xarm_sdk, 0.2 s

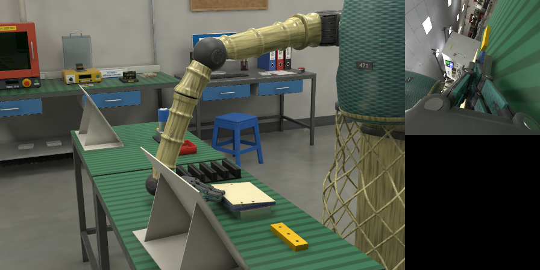R 676 -261 856, -28 96 -4, 6 -2 -100, 1. Base. Camera 1854 771 1468, -71 -66 -25, -68 74 -2
arm.set_servo_cartesian([676.0, -260.8, 856.4, -92.1, -3.1, 16.1])
arm.set_gripper_position(7)
base.move(0.0, 0.0, 0.0)

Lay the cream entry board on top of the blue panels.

arm.set_servo_cartesian([676.4, -260.3, 856.0, -92.1, -3.1, 16.1])
arm.set_gripper_position(19)
